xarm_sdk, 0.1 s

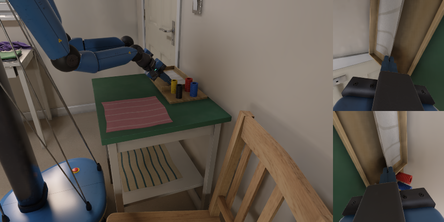R 628 -4 847, 74 0 -67, 67 0 74, 3. L 629 216 846, 73 0 -68, -68 0 -73, 3. Base. Camera 259 -992 1251, 30 82 -48, 94 -33 1
right.set_servo_cartesian([628.2, -4.5, 847.0, 132.4, 0.3, 90.1])
right.set_gripper_position(26)
left.set_servo_cartesian([629.0, 215.8, 845.7, -132.8, -0.1, -89.9])
left.set_gripper_position(25)
base.move(0.0, 0.0, 0.0)

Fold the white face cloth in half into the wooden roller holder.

right.set_servo_cartesian([613.5, -4.3, 837.6, 131.9, 0.4, 90.0])
right.set_gripper_position(144)
left.set_servo_cartesian([614.5, 216.9, 836.2, -132.2, 0.2, -89.9])
left.set_gripper_position(143)
